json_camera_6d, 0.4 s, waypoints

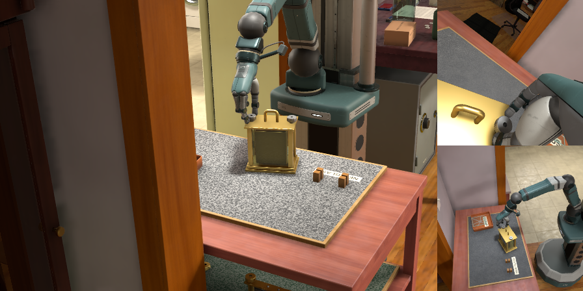R 85 -81 1866, 20 88 44, -53 47 -70, 16, tips 15 25 124, 15 69 126, 7 44 69. Base. Camera 897, -5 -90 -43
{"arm": {"position": [0.085, -0.081, 1.866], "rotation": [0.823, 0.088, -0.561, -0.530, 0.473, -0.704], "gripper": 0.016, "thumb": [0.015, 0.025, 0.124], "index": [0.015, 0.069, 0.126], "middle": [0.007, 0.044, 0.069]}, "base": [0.000, 0.000, 0.000]}

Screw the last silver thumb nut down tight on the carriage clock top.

{"arm": {"position": [0.087, -0.081, 1.864], "rotation": [0.969, 0.120, -0.214, -0.245, 0.521, -0.818], "gripper": 0.016, "thumb": [0.015, 0.025, 0.124], "index": [0.015, 0.069, 0.125], "middle": [0.006, 0.043, 0.074]}, "base": [0.000, 0.000, 0.000]}
